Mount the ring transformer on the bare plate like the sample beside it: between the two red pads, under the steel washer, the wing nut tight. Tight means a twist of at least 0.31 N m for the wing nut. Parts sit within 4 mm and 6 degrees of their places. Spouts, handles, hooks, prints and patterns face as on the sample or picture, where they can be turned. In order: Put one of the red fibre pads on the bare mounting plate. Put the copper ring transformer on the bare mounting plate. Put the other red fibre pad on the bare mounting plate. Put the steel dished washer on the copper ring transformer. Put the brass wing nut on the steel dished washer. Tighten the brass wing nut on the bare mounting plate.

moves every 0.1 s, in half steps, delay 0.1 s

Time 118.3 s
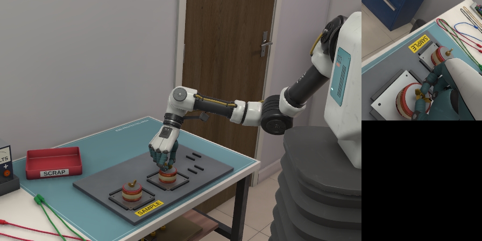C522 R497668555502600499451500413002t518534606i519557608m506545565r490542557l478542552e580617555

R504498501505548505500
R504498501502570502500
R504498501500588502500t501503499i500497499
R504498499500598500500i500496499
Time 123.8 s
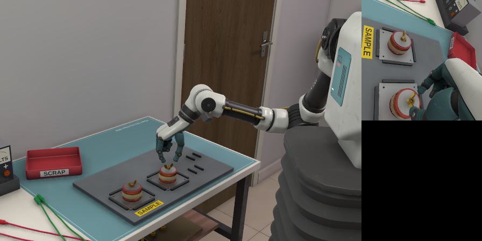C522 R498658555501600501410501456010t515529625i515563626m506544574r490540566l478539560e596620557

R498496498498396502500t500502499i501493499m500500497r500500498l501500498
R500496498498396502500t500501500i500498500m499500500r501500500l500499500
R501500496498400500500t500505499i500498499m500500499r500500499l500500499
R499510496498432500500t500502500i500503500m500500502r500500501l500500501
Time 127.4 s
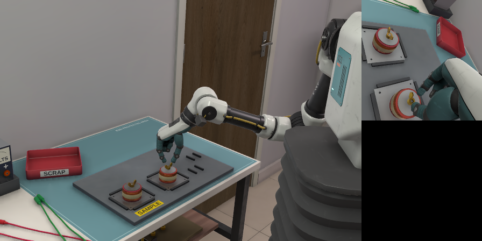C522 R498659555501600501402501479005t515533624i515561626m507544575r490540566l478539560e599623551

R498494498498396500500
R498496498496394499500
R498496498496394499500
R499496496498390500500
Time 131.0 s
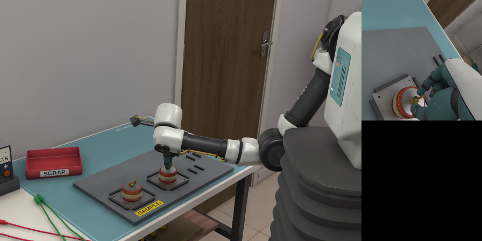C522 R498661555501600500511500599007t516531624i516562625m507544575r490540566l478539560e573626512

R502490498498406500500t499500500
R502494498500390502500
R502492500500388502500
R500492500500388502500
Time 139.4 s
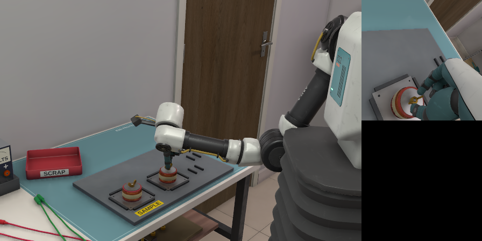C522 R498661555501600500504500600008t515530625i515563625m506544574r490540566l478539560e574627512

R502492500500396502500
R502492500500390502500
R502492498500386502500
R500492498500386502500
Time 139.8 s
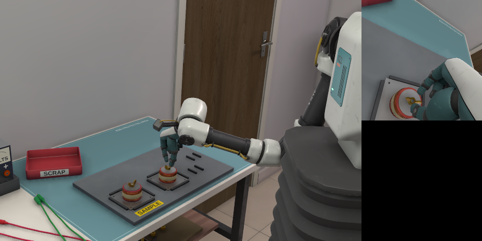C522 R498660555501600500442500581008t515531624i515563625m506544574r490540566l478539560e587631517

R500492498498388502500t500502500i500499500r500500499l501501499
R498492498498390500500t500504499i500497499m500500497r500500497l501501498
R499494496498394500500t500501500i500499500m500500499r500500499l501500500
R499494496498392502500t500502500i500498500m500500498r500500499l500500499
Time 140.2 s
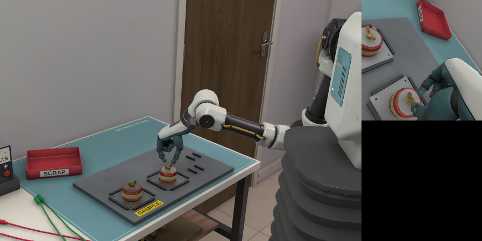C522 R498659555501600501400501506004t515533624i516561624m506544573r490540565l479539559e599627543

R501494496498394502500t500499500i500501500m500500501r500500501l500500501
R500494498498394500500t500503500i500498500m500500499r500500499l500500499
R500496498498394500500t499500500i500500501m500500502r500500501l500500501
R498496498496394499500t500502500i500498500m500500499r500500499l500500499
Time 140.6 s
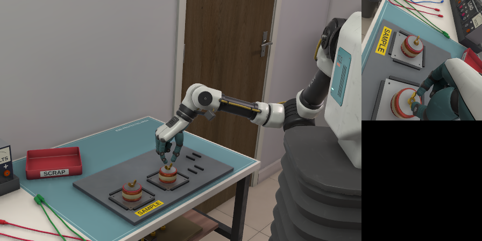C522 R498659555500600501423501436003t515534624i516560625m506544573r490540565l479539559e593617559

R498496498496392499500t500498500i500501500m500500502r500500501l500500501
R498498498498390500500m500500501
R499502496498400500500t500498501
R501512494498434498500
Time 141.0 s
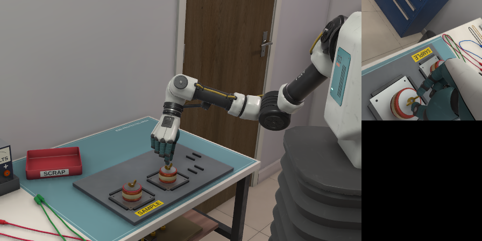C522 R498659555499600500487500401005t515532624i516561625m506544574r490540566l479539559e573614555

R503520496498476498500
R504518499500512498500
R504510501500540500500
R504502501502574500500
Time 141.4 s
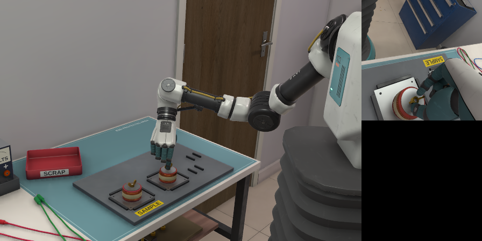C522 R498663554500600500487500401005t515532625i516561625m506544574r490540566l479539559e572614554

R502500498502602500500
R503496496500612500500
R501496496500610500500
R501496496500610500500
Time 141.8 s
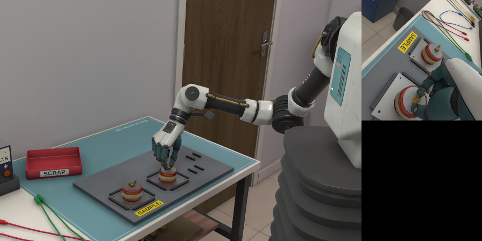C522 R498663555501600500424501435006t514532625i516562625m506544574r490540566l479539559e592619557

R499498496502610502500t501501499i499499500
R499498496502608502500
R499496496502606500500
R498496498502608500500
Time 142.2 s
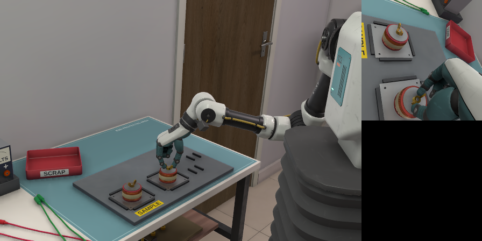C522 R498664554501600499400501506006t514532624i515562626m506544574r490540566l479539559e600627542

R496496499502608500500
R496498499502612498500t502501500
R498498500502614498500
R498498498502616498500t502502500
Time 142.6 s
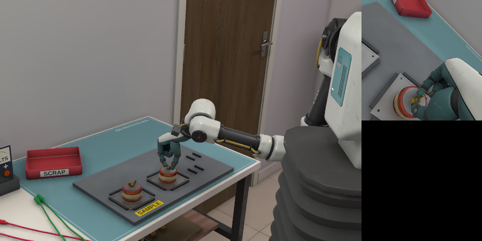C522 R498663555500600499432501573006t515531624i515561625m506544574r490540566l479539559e592631521

R498498500502618498500
R498496500502616498500
R498496500502610498500t501503500
R498496500502580498500
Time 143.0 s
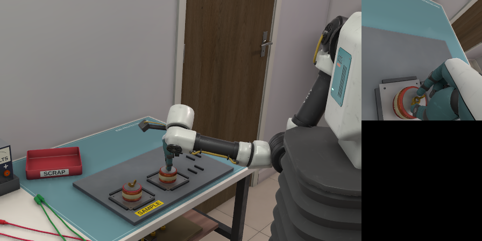C522 R498664555500600499506501600006t515531625i515561625m506544574r490540566l479539559e574627513

R500494500502538498500
R502496498500510498500
hold
Rt502501499i500502500
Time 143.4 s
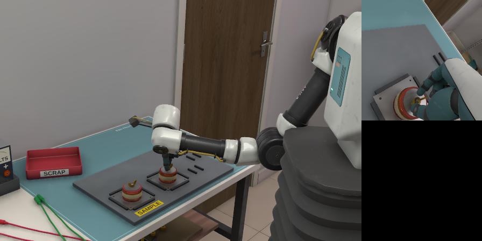C522 R498663555500600500522500597005t515532625i515561625m506544574r490540566l479539559e570625513

R503488496500490500500t502500499
R505478495500474500500
R505478497500444500500
R503486496500416500500t499499500
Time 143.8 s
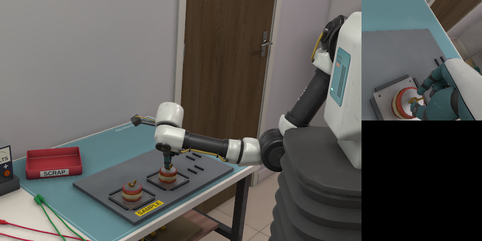C522 R498661555501600500503500600006t517532624i516563625m506544574r490540566l479539559e574627512

R502492498500400502500
R502492498500396502500t499498501
R502492498500394502500
R500494498500394500500t499501500i500499500
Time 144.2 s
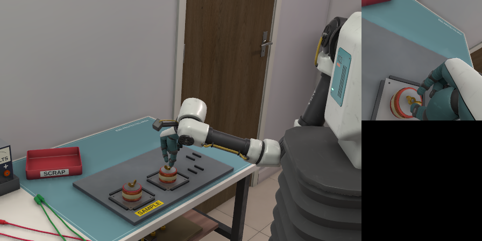C522 R498660555501600500436501576008t516530625i516563625m506544574r490540566l479539559e590631520

R500494498500394500500t500505499i500496499m500500499
R498494498498394502500t500502500i500499500m500499500
R498492498498394502500
R500494498498394500500m500500501
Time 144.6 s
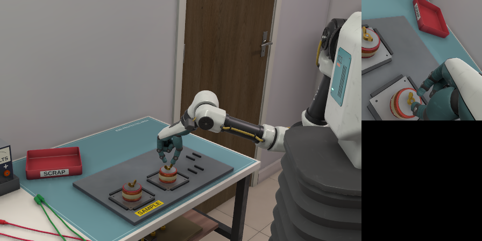C522 R498659555500600500401500512004t515533624i516561625m506543574r490540566l479539559e599627541

R500494498498394500500
R500496498498394500500
R500496498498394500500
R498496498496394499500
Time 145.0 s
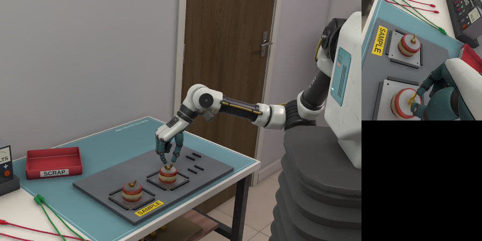C522 R498659554501600501420501440005t515532625i516561625m506544575r490540566l479539559e594618558

R498496498496394499500
R498498498498394500500
R501508496498420500500
R501520496498458500500
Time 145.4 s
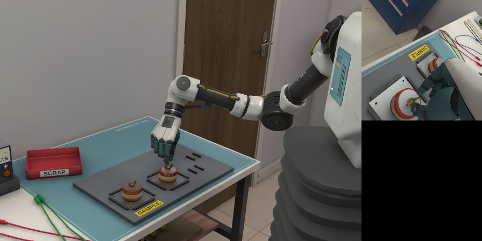C522 R498660554500600500476500403005t515532625i516561625m506544575r490540566l479539559e576614556

R502522498500496498500
R504514501500524500500
R504504501500556500500
R504500501500586500500
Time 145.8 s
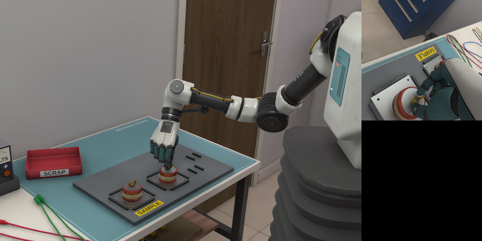C522 R498664555500600500463500407005t515532625i516561625m506544575r490540566l479539559e580616556

R503498496500604500500
R501498496500608500500
R501498496502610500500
R499496496502608500500i500499500
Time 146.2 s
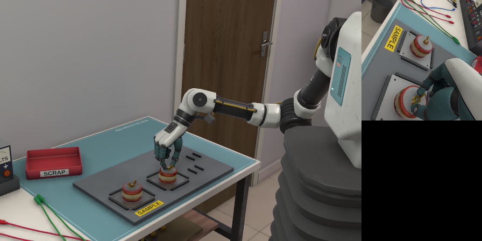C522 R498664555501600500415501448006t515532625i516562626m506544575r490540566l479539559e594619557

R499496496502610500500
R498498498502610500500
R498498498502608500500t501501499
R498498498502610500500
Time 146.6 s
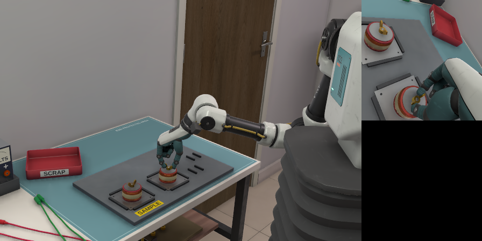C522 R498664555500600499405500530006t514532625i516562626m506544575r490540566l479539559e599630534

R498498498502610498500i499499499
R498496498502610498500
R498496500502608498500
R498496500502610498500t501502500i500498500m500500499
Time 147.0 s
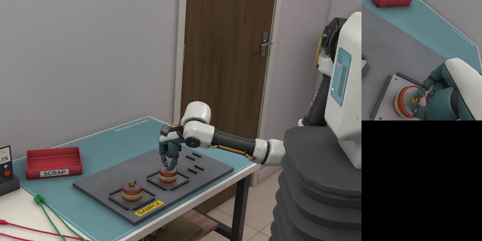C522 R498664555500600499452501588006t514531624i515561625m506544575r490540566l479539559e587631517

R498496500502610498500t501504499i500497499m500500497r500500498l500500498
R498496500502606498500r500500497
R500496498502574498500i500498499m500500497l500500497
R500494500500536498500i500499500m500500497r500501498
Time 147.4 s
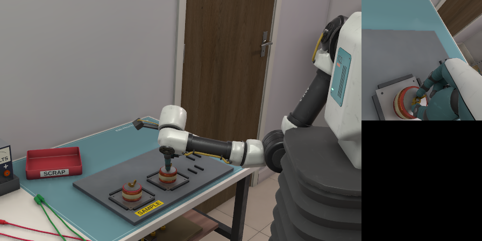C522 R498664555500600500518500598004t514532624i516558624m506544572r491540563l479539557e571626512

Rm500500497r499501498l500501498
hold
Rr500500499
R503488496500490500500t501501500
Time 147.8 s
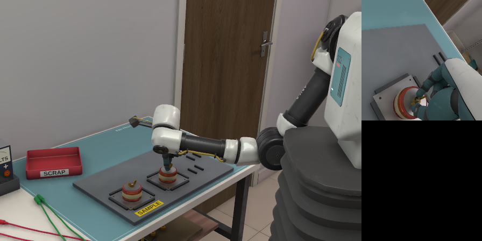C522 R498664555500600500522500598003t514533624i516558624m506544569r490541561l478540555e570625513

R505478497500474500500t500499500i500501500m500500501r500500501l500499501
R505478497500444500500r500500501
R503486496500414500500i500502500m500500501r500500501
R502492498500396502500i499503501m500500502r500500502l501500502
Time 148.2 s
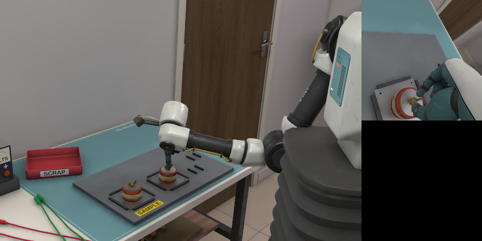C522 R498661555501600499486501599004t514532624i516558624m507544570r490541562l478539556e578629513

R502492498500390502500t500499501i499504501m500500502
R502492498500390502500t501499501m500500502r500500502
R500492498500390502500t501501500i500501500m500500503r500499503l500500502
R500494498500390502500i500499500m500500502r500500502
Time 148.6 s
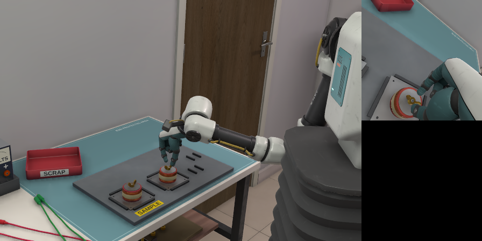C522 R498660555501600500420500560007t515531625i515562625m507544573r490540565l479539558e594631525

R498494498500390500500i500499500r500500501
R498494498498390500500
R500494498498394500500
R500494498498394500500
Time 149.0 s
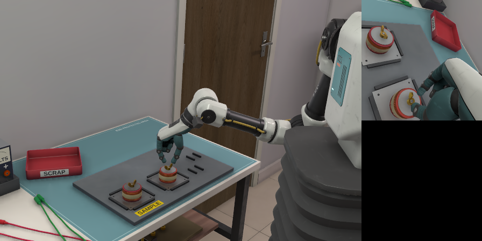C522 R498659555501600501401501488005t515532624i515561625m507544574r490540566l478539560e599624549

R501496496496394499500
R498496498496394499500
R498496498496392499500
R498496498498390500500
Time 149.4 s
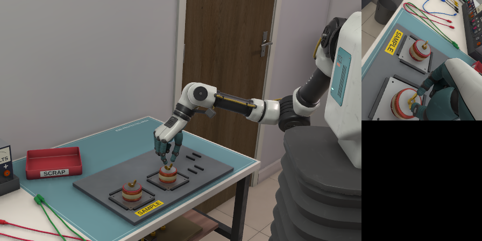C522 R498659555501600501436501424005t515532624i515561625m507544574r490540566l478539560e589616559

R501498496498388500500
R501506496498410500500
R501516496498448500500
R503522496498488498500
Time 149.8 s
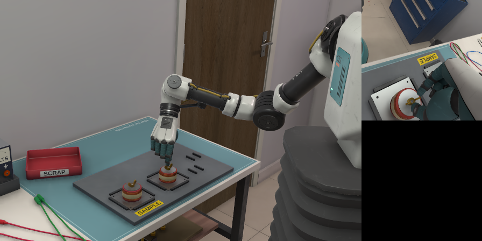C522 R497661554500600500491500400005t515532624i515561625m507544574r490540566l478539560e571614554

R504516499500520498500
R504508499500550500500
R502500500502582500500
R502498498500602500500
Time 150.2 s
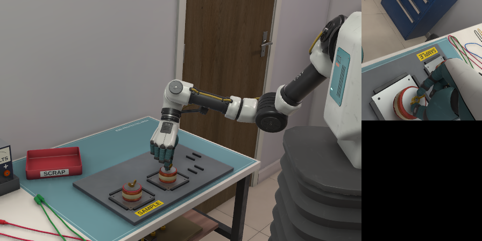C522 R498664555501600500461500408006t514532624i515561625m507544574r490540566l478539560e580616556

R503496496500608500500t501502499i501497499
R503496496500610500500t501503499i501496499m500500497r500500497l501500498
R501496496502608500500
R499496496502608500500m500500497r500500497l500500497
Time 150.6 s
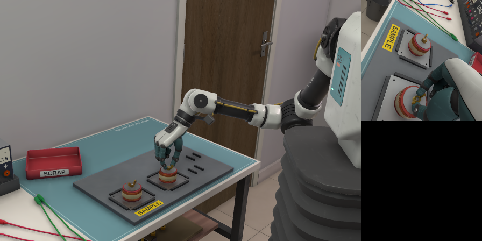C522 R498664555501600500408501461004t514533623i516560625m507544572r490540564l479539558e597621554

R499496496502606502500m500500497r500500497
R498498498502608502500r500501498l500501498
R498498500502612500500
R498496500502614498500
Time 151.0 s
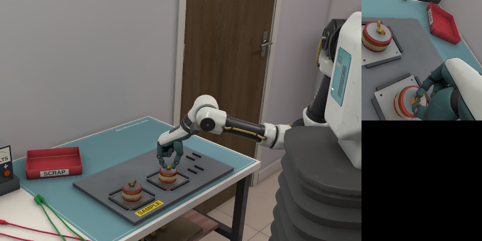C522 R498664554500600499406500535004t513533624i517559625m507544569r490541561l479540555e598630533

R498496500502614498500
R498498500502614498500
R498498500502612498500
R500496500502612498500
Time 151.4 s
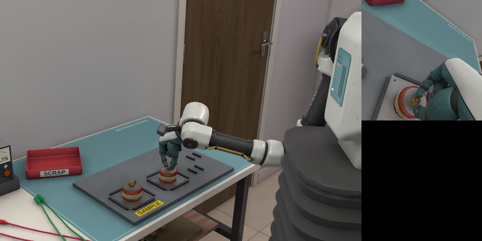C522 R498664555500600499459501591005t510531623i517559625m507544569r490541561l479540555e585630516

R500496500502610498500
R502496500502596498500
R502496500502558498500
R502496500500522500500
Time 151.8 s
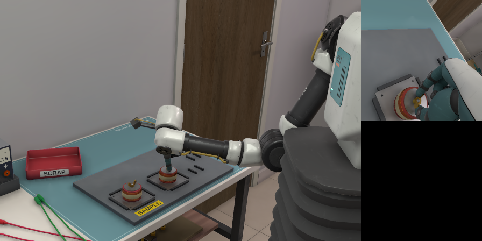C522 R497664555501600500521500598005t506531623i517558625m507544569r490541561l479540555e570625512

hold
hold
R502496500500524500500
R502496500500548498500
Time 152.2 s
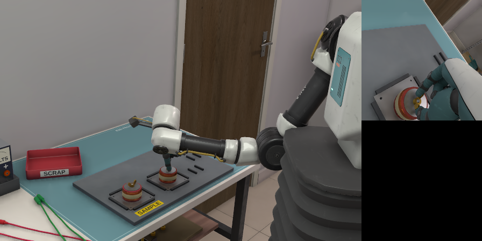C522 R497664555500600500527500596005t506531623i517558625m507544569r490541561l479540555e569625513

R502498502500562498500
R502496500500560500500
R502496500500540500500
hold
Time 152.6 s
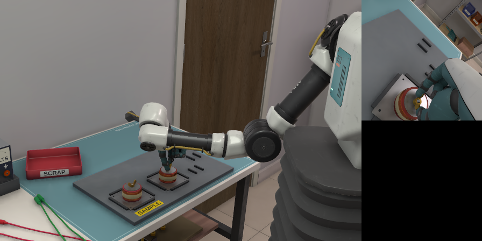C522 R497664555500600500560500580005t504530623i517558624m507544569r490541561l479540555e560620515

hold
hold
R502496498500482500500
R503496496500464500500m500500499r500500499
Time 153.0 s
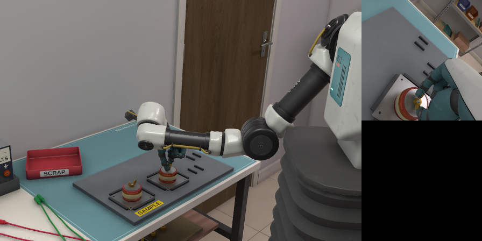C522 R497664555501600499558500582005t505530623i517557624m507544569r490541561l479540555e560620515

R503498494500454500500t510504500i499501500m500500501r500500501l500499501
R503498494500452502500t508502501i498504501m500500502r500499503l500500502
R503496494500452502500t506500501i498505501r500498503l500500503
R505494495502454500500t506499501m500500502r500499503l500500502
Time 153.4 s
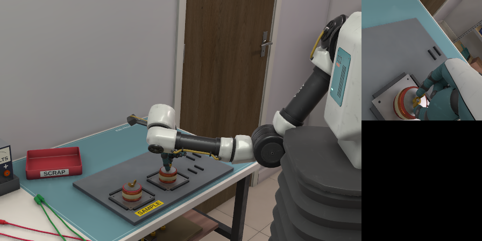C522 R498664555500600499527501596006t511531624i516560625m507544570r490540564l478540557e569625513

R505486497502456500500i499504501m499500502
R502478498500454500500t504499500i499503500m499500502l500499501
R500480498500432500500t502500500m500500502r500501501
R500488498500406502500t500501500i500501500
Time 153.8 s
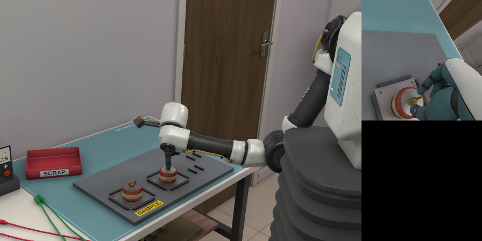C522 R498661555501600500497500600009t516530624i515564625m506544573r490540565l478539559e575627512

R502492498500390502500t499500500i500499500m500499501l501500501
R502492500500388502500i500499500
R502492498500386500500t499500500
R500492498498388500500t499501500i500499500
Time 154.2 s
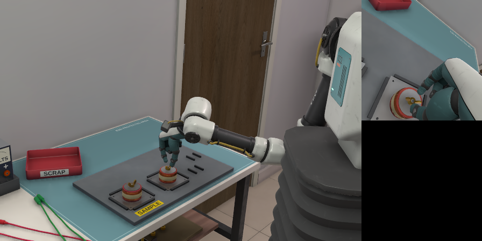C522 R498660555501600500422500562008t516530624i515563625m506543574r490541566l479539560e593631524

R498492498498388502500t500505499i501496499m500500499r500500499l500500499
R498494498498388502500t500501500i500499500m500500501r499500500l499500500
R499494496498392500500t500504499i500496499m500500499r500500499l500500499
R499494496498392500500t500499500i500500501m500500501r500500501l500500501
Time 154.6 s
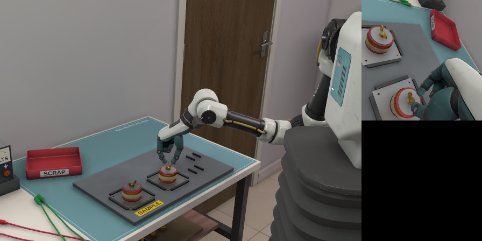C522 R498659555501600501401501489004t515533624i516561625m506543574r490540566l478539559e599624548

R498494498498392500500t500503499i500498499m500500499r500500499l501500500
R500496500496394499500t500499501i500502501m500500501r500500501
R500496500496390499500
R500496498498388500500
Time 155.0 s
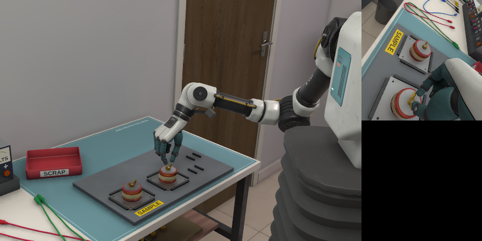C522 R498659555501600501437501423004t515533624i516561626m506543574r490540566l479539559e588616559

R499496496498386500500t500499500
R499496496498388500500
R501506494496416497500
R503518494498454498500
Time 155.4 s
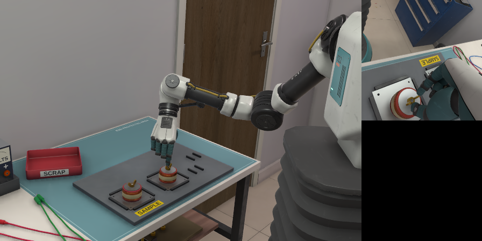C522 R497660554499600500505500400005t515532624i516562626m506543574r490540566l479539559e567613552

R504522499500496498500i500499499
R504514501500524498500
R504504499500546498500
R502498498500562500500
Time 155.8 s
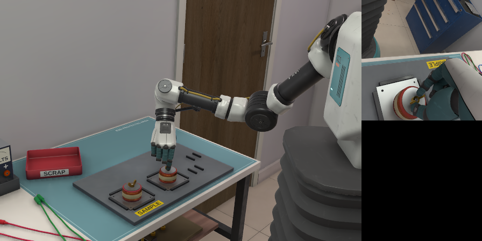C522 R498664554501600500493500400005t515532624i516561625m506543574r490540566l479539559e570614552

R503498496500564500500
R505496495500560500500
R503496494502552500500i499500500
R503498494500550500500t506502500
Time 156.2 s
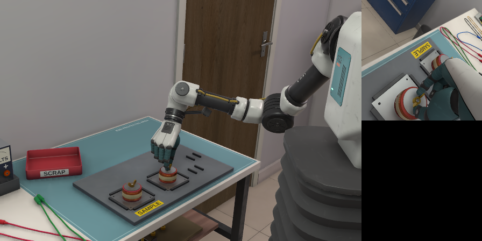C522 R498664554501600500454500411007t508531624i516561625m506543574r490540566l479539559e583617557

R501498494500550502500t508503500
R501496494500552502500t509505500i498501501
R499498494500560500500t511506500
R497498495500568500500t512507499
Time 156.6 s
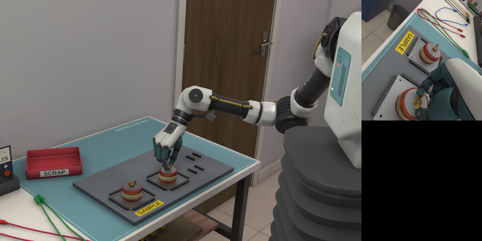C522 R498664553500600500425500434008t505529624i516560626m506543574r490540566l479539559e593619557

R497498495500552500500t514507499
R499498496502526500500t515509499i498502500
Rt517509499
R499498496500504500500t518510499
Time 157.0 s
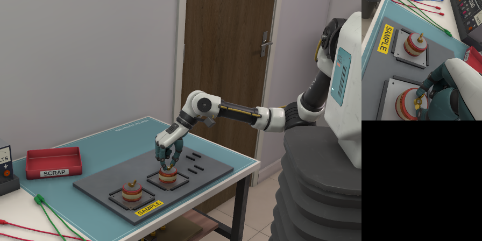C522 R498664553500600500412500453008t504529624i516560626m506543574r490540566l479539559e597621554

Rt520511499i497503500
Rt521512498
Rt523513498
Rt524513497
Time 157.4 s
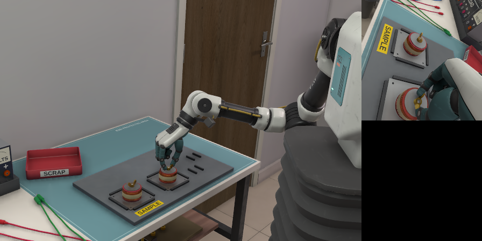C522 R498664553500600500412500453007t506530624i515561625m506543575r490540566l479539559e597621554

Rt525513497
Rt525513496
Rt525513496
R501498494t525513495
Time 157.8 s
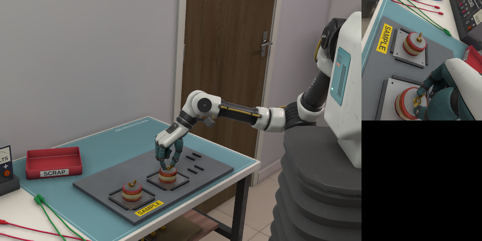C522 R498664554500600500412500453006t510531624i515562626m506543575r490540566l479539559e597621554

hold
Rt524514495
Rt524514495
Rt524514495
